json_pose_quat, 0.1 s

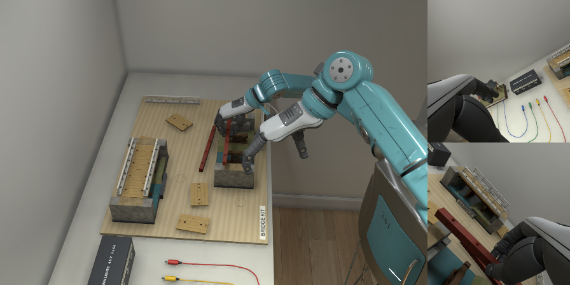R 436 -486 987, 10 -8 -99, 95 -29 12, 8, tips 16 35 124, 21 59 125, 4 58 125. L 469 -63 1291, 0 0 -100, -100 0 0, 96, tips 15 12 123, 21 -106 124, 4 -106 125. Base. Camera 742 491 1909, -19 -70 -69, -97 26 0
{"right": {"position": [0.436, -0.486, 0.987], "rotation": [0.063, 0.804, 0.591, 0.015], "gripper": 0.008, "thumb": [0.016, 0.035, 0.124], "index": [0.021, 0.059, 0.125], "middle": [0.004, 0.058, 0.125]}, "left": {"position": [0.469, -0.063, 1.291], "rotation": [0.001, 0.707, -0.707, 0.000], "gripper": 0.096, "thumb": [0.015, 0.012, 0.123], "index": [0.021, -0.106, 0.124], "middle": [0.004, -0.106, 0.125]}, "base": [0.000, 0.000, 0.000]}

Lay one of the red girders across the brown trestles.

{"right": {"position": [0.390, -0.497, 0.981], "rotation": [0.065, 0.803, 0.592, 0.006], "gripper": 0.000, "thumb": [0.015, 0.043, 0.122], "index": [0.020, 0.053, 0.124], "middle": [0.004, 0.055, 0.123]}, "left": {"rotation": [0.000, 0.707, -0.707, 0.000]}}
